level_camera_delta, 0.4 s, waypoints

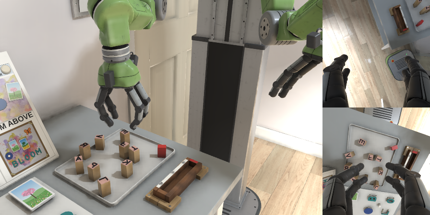R -87 354 636, 6 100 -1, 94 -7 -33, 49, tips 18 -35 147, 18 30 147, -18 30 147, -18 -30 147. L 306 276 562, -25 96 -16, -53 0 85, 126, tips 18 74 147, 18 -74 147, -18 -74 147, -18 74 147. Camera 485, 0 45 89, 100 0 0

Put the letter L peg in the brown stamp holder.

R472529440498434505490t500508499i500498500m500498500r500502500 L500500500
